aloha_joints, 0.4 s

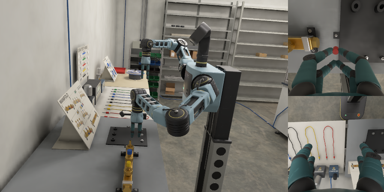R joints -3 119 23 120 -56 90 127, 363 -306 300, 0 0 -100, 0 100 0, 112, tips 19 -66 131, 19 66 131, -19 66 131, -19 -66 131. L joints 58 54 -67 121 -108 96 -26, 400 184 79, 1 0 -100, 3 -100 0, 9, tips 18 11 130, 19 -14 130, -19 -4 131, -19 6 130. Torso joints 756. Base. Camera 396 1271 639, -2 -95 -30, -100 0 7
[1.016, 0.938, -1.176, 2.109, -1.888, 1.669, -0.452, 0.08, 0.018, 0.011, 0.130, 0.019, -0.014, 0.130, -0.019, -0.004, 0.131, -0.019, 0.006, 0.130, -0.057, 2.072, 0.397, 2.102, -0.977, 1.574, 2.222, 1.00, 0.019, -0.066, 0.131, 0.019, 0.066, 0.131, -0.019, 0.066, 0.131, -0.019, -0.066, 0.131, 0.756, 0.000, 0.000, 0.000]

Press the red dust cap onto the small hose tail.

[1.063, 1.214, -1.041, 2.169, -1.691, 1.705, -0.640, 0.00, 0.018, -0.007, 0.121, 0.019, 0.016, 0.114, -0.019, 0.024, 0.111, -0.019, -0.022, 0.111, -0.058, 2.073, 0.398, 2.102, -0.977, 1.573, 2.222, 1.00, 0.019, -0.066, 0.131, 0.019, 0.066, 0.131, -0.019, 0.066, 0.131, -0.019, -0.066, 0.131, 0.756, 0.000, 0.000, 0.000]
